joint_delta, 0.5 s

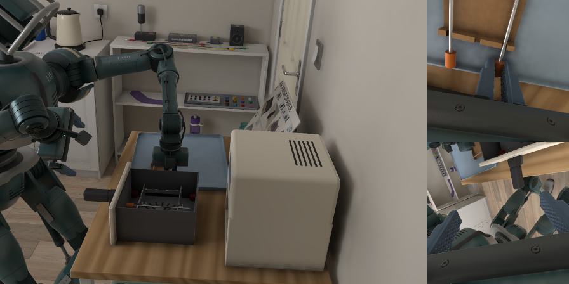R joints 92 59 -67 100 -46 87 -149, 409 -171 1079, -14 70 -70, 27 -65 -71, 110. L joints 104 40 -124 102 96 -64 -5, 456 200 802, 0 0 -100, 88 47 0, 10. Torso joints 313. Base. Camera 1090 -911 1587, -36 82 -44, 90 43 5

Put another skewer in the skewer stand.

L562490549518559427334490 B500500500
